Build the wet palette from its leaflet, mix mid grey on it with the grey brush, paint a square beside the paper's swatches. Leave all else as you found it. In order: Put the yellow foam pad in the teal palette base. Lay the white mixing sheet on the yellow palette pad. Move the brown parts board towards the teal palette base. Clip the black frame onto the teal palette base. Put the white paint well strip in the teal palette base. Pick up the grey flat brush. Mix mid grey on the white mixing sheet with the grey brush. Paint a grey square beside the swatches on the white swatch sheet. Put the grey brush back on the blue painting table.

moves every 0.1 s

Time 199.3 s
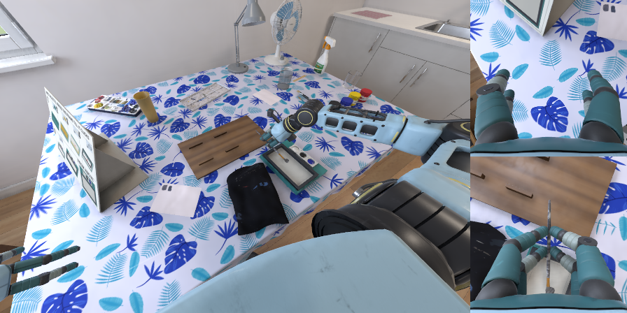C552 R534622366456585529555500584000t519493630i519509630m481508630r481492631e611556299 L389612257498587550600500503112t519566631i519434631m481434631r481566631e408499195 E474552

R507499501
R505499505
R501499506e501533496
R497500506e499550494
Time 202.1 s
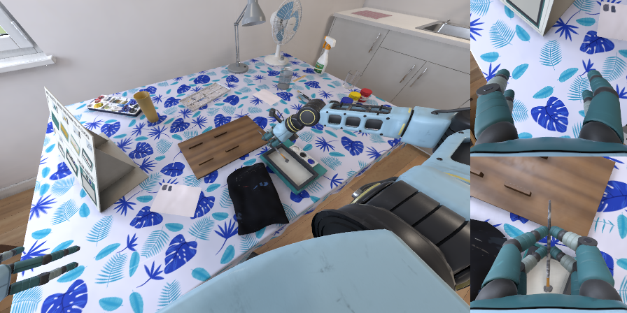C552 R536622367456585529555500584000t519493630i519509630m481508630r481491631e611551299 L389612257498587550600500503112t519566631i519434631m481434631r481566631e408498195 E474552

R497499505e499554493
R494500502e498548493
R493500497e497530496
R495499494e500512496
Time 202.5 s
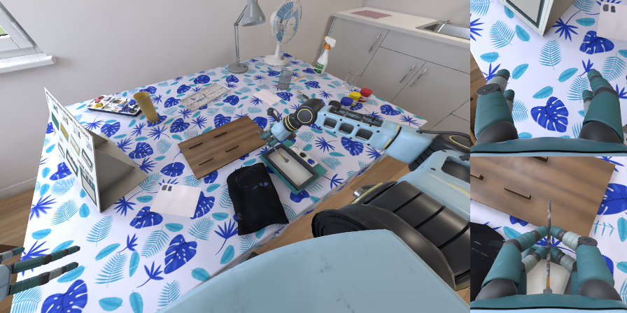C552 R534622368456585529555500584000t519493630i519509630m481508630r481491631e611565297 L389612257498587550600500503112t519566631i519434631m481434631r481566631e407498195 E474552

R499499491e502501496
R504499492e503501494
R508500496e503504493
R508500501
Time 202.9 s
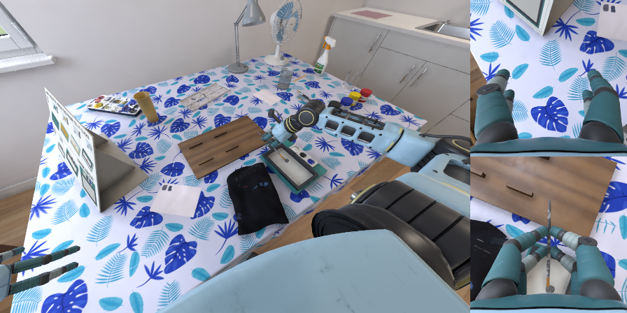C552 R535622366456585529555500584000t519493630i519509630m481508630r481491631e612566295 L389612257498587550600500503112t519566631i519434631m481434631r481566631e408499195 E474552

R506500505
R501499506
R496499506
R493499502e496499507
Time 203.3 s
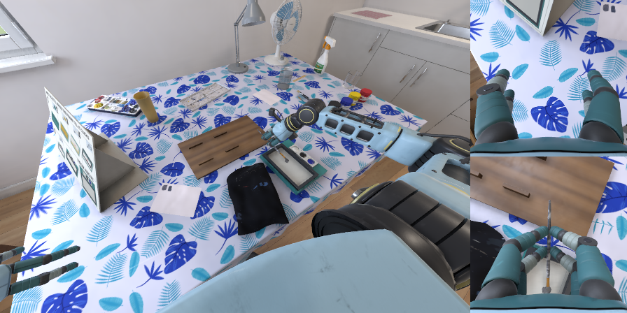C552 R535622368456585529555500584000t519493630i519509630m481508630r481491631e611567296 L389612257498587550600500503112t519566631i519434631m481434631r481566631e408498195 E474552

R492499497e498499504
R496499493e501496500
R500499491e503498496
R504499493e504501493
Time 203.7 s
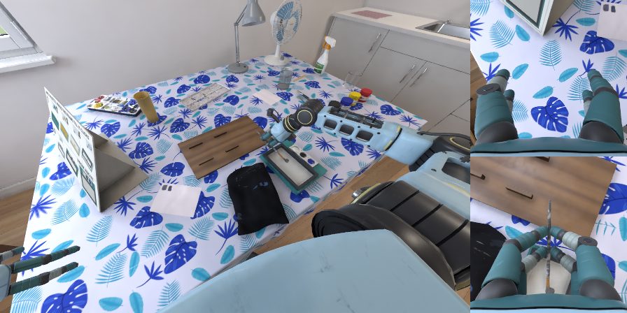C552 R534622367456585529555500584000t519493630i519509630m481508630r481491631e611566297 L389612257498587550600500503112t519566631i519434631m481434631r481566631e408498195 E474552

R507499496e503504493
R507500501
R506500505
R501500506
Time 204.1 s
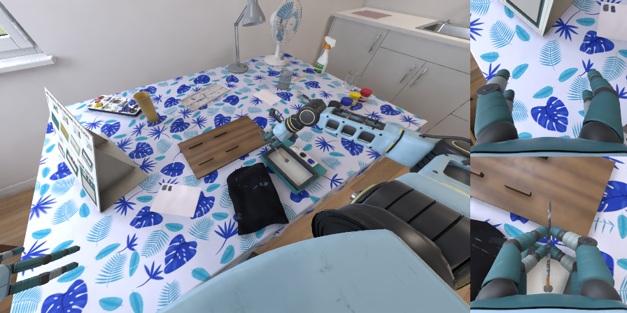C552 R536622367456585529555500584000t519493630i519509630m481508630r481491631e612567295 L389612257498587550600500503112t519566631i519434631m481434631r481566631e408498195 E474552

R497499506
R496499504e497499506
hold
hold
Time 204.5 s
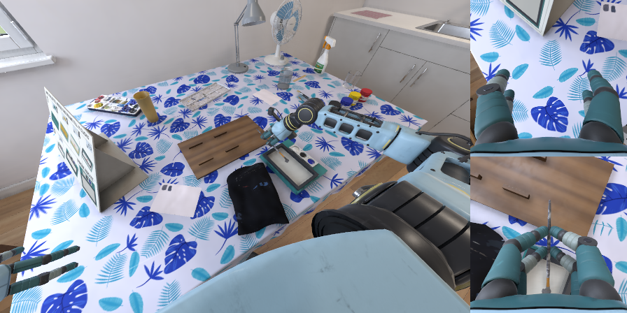C552 R535622369456585529555500584000t519493630i519509630m481508630r481491631e611566297 L389612257498587550600500503112t519566631i519434631m481434631r481566631e408498195 E474552

hold
hold
R498499497
R496499494
R497499492
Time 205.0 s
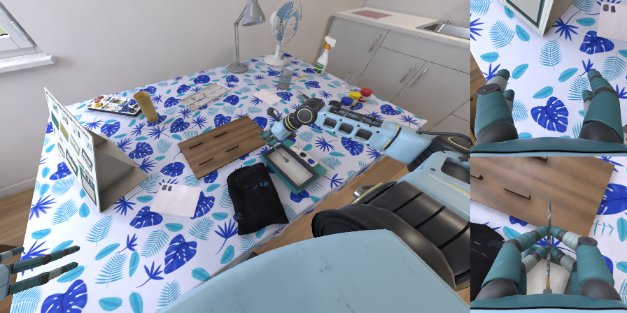C552 R534622368456585529555500584000t519493630i519509630m481508630r481491631e611566297 L389612257498587550600500503112t519566631i519434631m481434631r481566631e408498195 E474552

R500500490
R504499493
R507500496e503491497
R507499501e501493500
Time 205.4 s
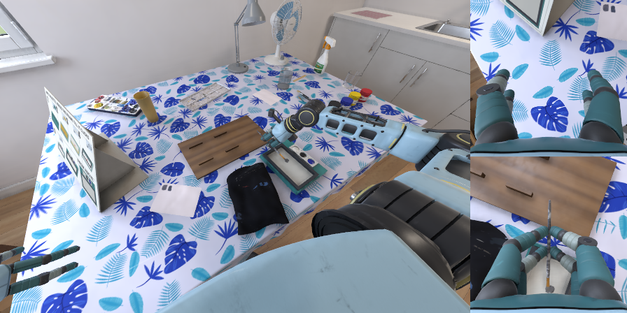C552 R535622366456585529555500584000t519493630i519509630m481508630r481491631e612563296 L389612257498587550600500503112t519566631i519434631m481434631r481566631e408498195 E474552

R505500504e499497502
R500499506e497500505
R496499506e495500508
R493499502
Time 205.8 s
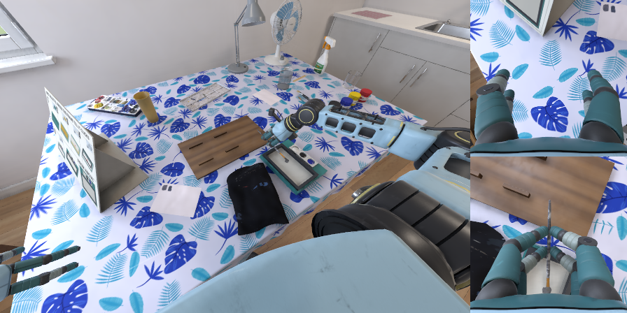C552 R535623368456585529555500584000t519493630i519509630m481508630r481491631e611562297 L389612257498587550600500503112t519566631i519434631m481434631r481566631e407499195 E474552

R493499497
R496499493
R500499491
R504499492e500463505
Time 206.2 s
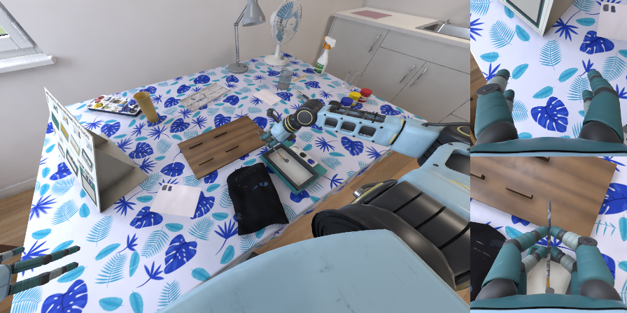C552 R534622367456585529555499584000t519493630i519509630m481508630r481491631e611560298 L389612257498587550600500503112t519566631i519434631m481434631r481566631e408499195 E474552

R508500496e499461504
R508499501e498480502
R506499505e499503500
R501499507e501526497
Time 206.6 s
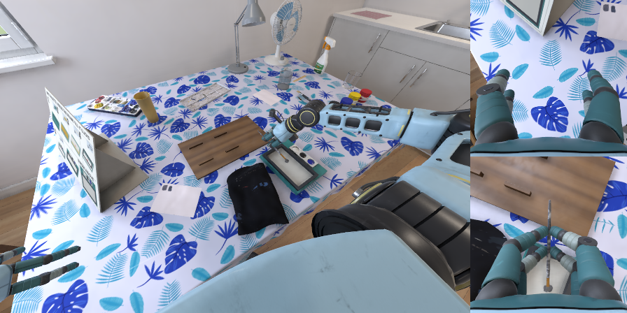C552 R536623367456585529555500584000t519493630i519509630m481508630r481491631e611552299 L389613257498586550600500503112t519566631i519434631m481434631r481566631e407499195 E474552

R496499506
R493499502
R492499497
R496499493
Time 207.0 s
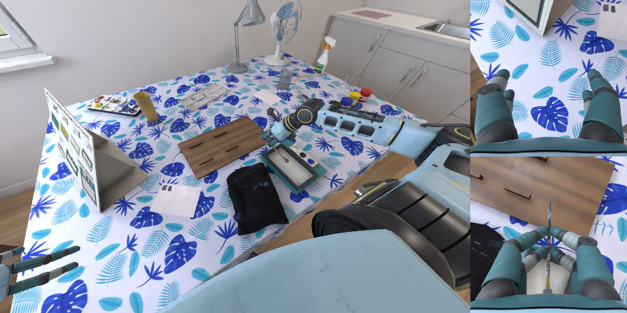C552 R534622368456585529555500584000t519493630i519509630m481508630r481491631e611561298 L389612257498587550600500503112t519566631i519434631m481434631r481566631e408498195 E474552

R499499491
R504500492
R507500496
R507500501e499481504
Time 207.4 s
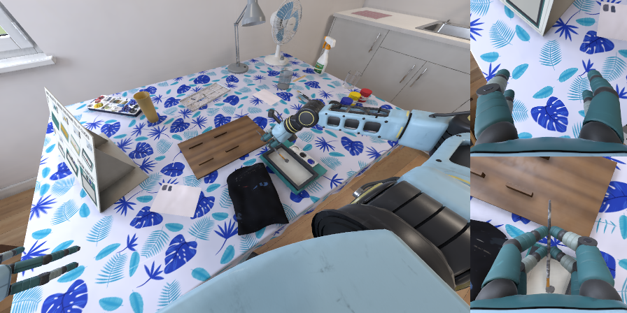C552 R535622366456585529555499584000t519493630i519509630m481508630r481491631e611553299 L389612257498587550600500503112t519566631i519434631m481434631r481566631e408499195 E474552

R506499505e500501500
R502499506e501534495
R497499505e499558491
R494499502e497553492
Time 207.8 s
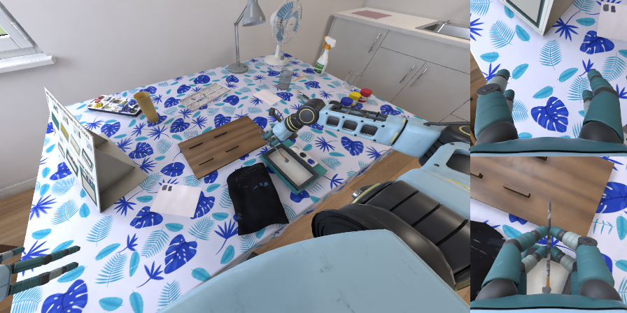C552 R535622368456585529555500584000t519493630i519509630m481508630r481491631e612559298 L389612257498587550600500503112t519566631i519434631m481434631r481566631e408499195 E474552

R493500497
R495499494
R498499492
R502499495
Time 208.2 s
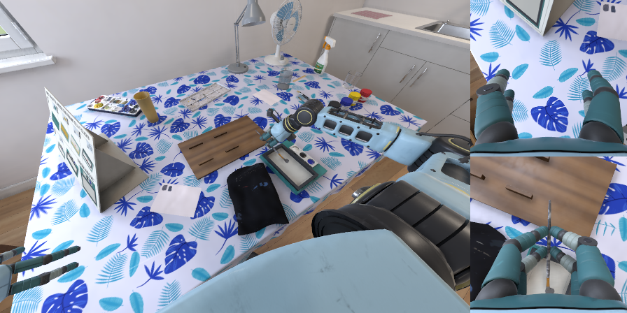C552 R534623367456585529555500584000t519493630i519509630m481508630r481491631e611566296 L389613257498587550600500503112t519566631i519434631m481434631r481566631e407499195 E474552

R504499499
R502493499
R499486496
R495484491
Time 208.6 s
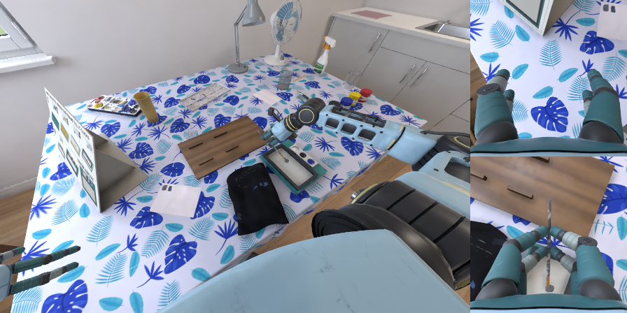C552 R534620366456585529555500584000t519493630i519509630m481508630r481491631e612565296 L389612257498587550600500503112t519566631i519434631m481434631r481566631e407499195 E474552

R493485488t500511495i501482490m501482491r501517492
R495490490
R497494494
hold
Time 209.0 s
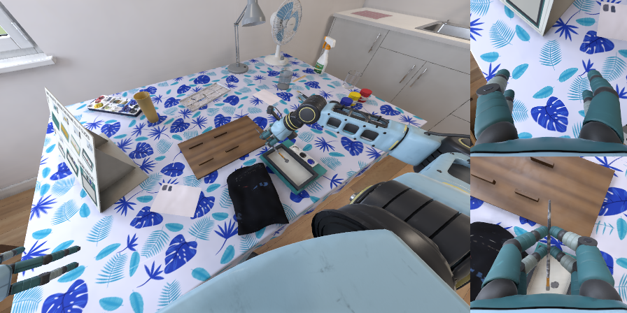C552 R533617364456585529555500584000t519493630i519508630m481508630r481491631e612565295 L389613257498587550600500503112t519566631i519434631m481434631r481566631e407499195 E474552

hold
hold
R491494494500497500500
R482489489500493500500e497485510
R471487483500488500500e493500512
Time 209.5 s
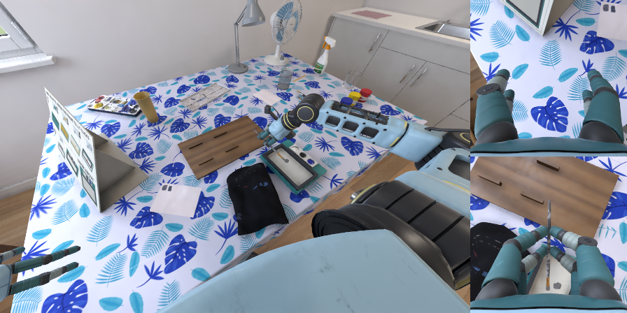C552 R530616362455585528552500585000t519493630i519508630m481508630r481491631e612563296 L389612257498587550600500503112t519566631i519434631m481434631r481566631e407499195 E474552

R463489479500484500500
R456491474500481501500
R450492471500478501500
R447493468500476500500
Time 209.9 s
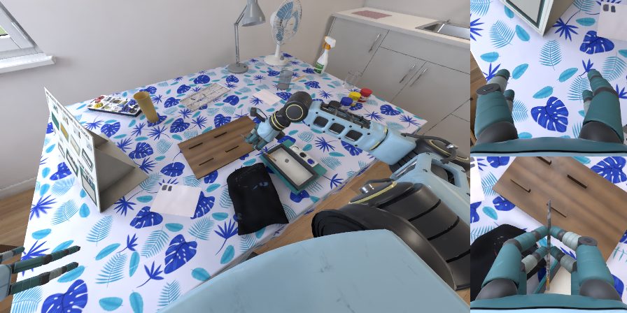C552 R515612353450585517532500595000t519493630i519508630m481508630r481491631e607572300 L389612257498587550600500503112t519566631i519434631m481434631r481566631e408499195 E474552

R446493466500475500500
R447494465500475500500
R449494464500475501500
R451495464500475501500
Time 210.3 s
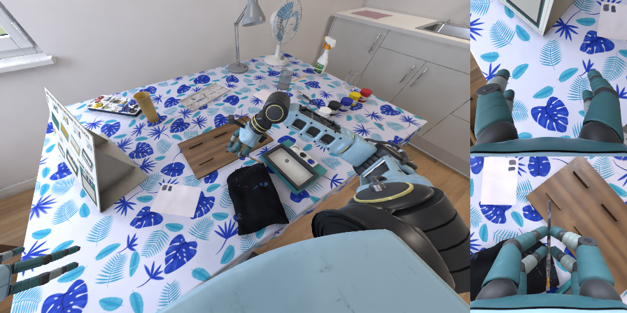C552 R498611342447585503505500600000t519493630i519508630m481508630r481491631e595583307 L389612257498587550600500503112t519566631i519434631m481434631r481566631e408499195 E474552

R453495464500475501500
R455496465500475500500
R456496465500475500500
R458497465500475500500
